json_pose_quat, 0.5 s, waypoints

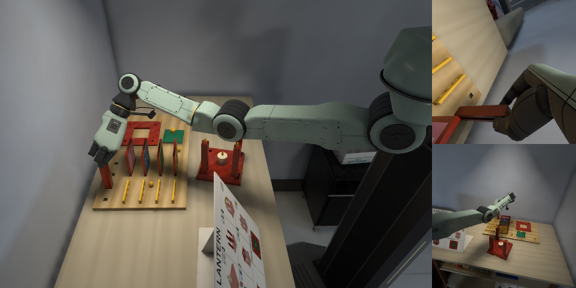R 775 -373 146, 49 -12 -86, 29 96 4, 8, tips 19 35 148, 21 71 150, 8 52 82, -14 49 72. Base. Camera 648 402 846, -24 -71 -66, -96 29 3
{"arm": {"position": [0.775, -0.373, 0.146], "rotation": [0.262, 0.147, 0.953, -0.021], "gripper": 0.008, "thumb": [0.019, 0.035, 0.148], "index": [0.021, 0.071, 0.150], "middle": [0.008, 0.052, 0.082], "ring": [-0.014, 0.049, 0.072]}, "base": [0.000, 0.000, 0.000]}

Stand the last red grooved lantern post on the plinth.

{"arm": {"position": [0.775, -0.373, 0.156], "gripper": 0.000, "thumb": [0.020, 0.048, 0.145], "index": [0.023, 0.058, 0.146], "middle": [0.008, 0.053, 0.077], "ring": [-0.014, 0.050, 0.068]}}
